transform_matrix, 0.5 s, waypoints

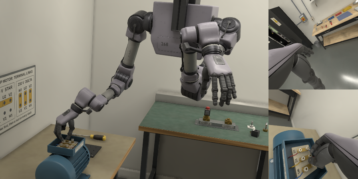R 383 -424 225, -1 -1 -100, 78 -62 0, 13, tips 15 33 124, 22 61 125, 5 61 125, -11 40 66, -27 38 59. L 564 263 599, 0 0 -100, -80 -61 0, 96, tips 15 12 123, 26 -105 124, 5 -106 125, -16 -106 122, -40 -102 103. Base. Camera 1638 436 883, -89 -37 -26, -40 91 7
right matrix: 0.621 0.784 -0.010 0.383 0.784 -0.621 -0.008 -0.424 -0.013 -0.003 -1.000 0.225; gripper: 0.013; thumb: 0.015 0.033 0.124; index: 0.022 0.061 0.125; middle: 0.005 0.061 0.125; ring: -0.011 0.040 0.066; little: -0.027 0.038 0.059
left matrix: 0.605 -0.796 0.000 0.564 -0.796 -0.605 -0.001 0.263 0.001 0.000 -1.000 0.599; gripper: 0.096; thumb: 0.015 0.012 0.123; index: 0.026 -0.105 0.124; middle: 0.005 -0.106 0.125; ring: -0.016 -0.106 0.122; little: -0.040 -0.102 0.103
base: 0.000 0.000 0.000

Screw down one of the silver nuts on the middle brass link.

right matrix: -0.307 0.952 -0.007 0.382 0.952 0.307 0.001 -0.426 0.003 -0.006 -1.000 0.225
left matrix: 0.605 -0.796 0.001 0.564 -0.796 -0.605 -0.001 0.263 0.001 -0.001 -1.000 0.599
